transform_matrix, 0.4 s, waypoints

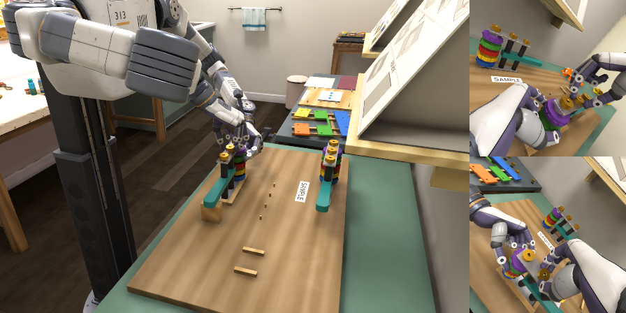R 371 33 161, 0 0 -100, 93 37 0, 18, tips 15 29 124, 24 61 126, 6 62 126, -10 40 65, -21 39 59. L 370 89 103, -23 -91 -34, -97 24 0, 31, tips 16 -16 125, 16 -78 125, 6 -45 63, -10 -43 56, -22 -42 51. Base. Camera 687 -747 567, -32 83 -46, 93 36 -1
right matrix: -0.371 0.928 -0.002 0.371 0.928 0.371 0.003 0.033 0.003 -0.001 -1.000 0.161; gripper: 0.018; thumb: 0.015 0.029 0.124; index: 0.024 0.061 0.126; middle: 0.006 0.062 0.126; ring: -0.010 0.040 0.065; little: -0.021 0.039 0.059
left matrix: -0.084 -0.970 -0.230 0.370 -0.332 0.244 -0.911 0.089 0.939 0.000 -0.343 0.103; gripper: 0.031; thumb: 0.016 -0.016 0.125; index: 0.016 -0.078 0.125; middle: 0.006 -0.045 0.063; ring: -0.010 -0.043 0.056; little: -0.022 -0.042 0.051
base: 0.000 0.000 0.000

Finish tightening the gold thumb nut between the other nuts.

right matrix: -0.066 0.998 -0.001 0.372 0.998 0.066 0.004 0.032 0.004 -0.001 -1.000 0.160; gripper: 0.001; thumb: 0.018 0.060 0.112; index: 0.021 0.044 0.119; middle: 0.005 0.048 0.118; ring: -0.010 0.040 0.060; little: -0.020 0.040 0.055
left matrix: -0.083 -0.970 -0.229 0.370 -0.336 0.243 -0.910 0.089 0.938 0.001 -0.346 0.102; gripper: 0.016; thumb: 0.016 -0.039 0.120; index: 0.018 -0.057 0.121; middle: 0.006 -0.045 0.062; little: -0.021 -0.042 0.051
